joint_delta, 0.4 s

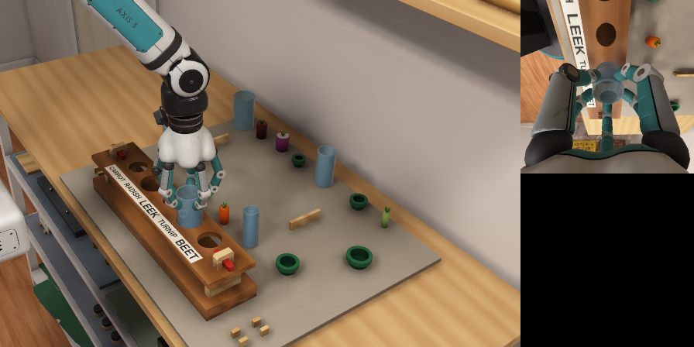R joints 11 14 127 0 39 44, 461 -80 1012, 1 0 -100, 57 -82 1, 45, tips 0 -30 146, 29 -10 147, 19 25 147, -18 24 147, -28 -9 147. Torso joints 754. Base. Camera 3 -905 1729, 49 65 -58, 82 -58 4

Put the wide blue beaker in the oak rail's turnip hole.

R500540503500456500485t500509497i487504495m493488494r506490495l513503495 B500500500
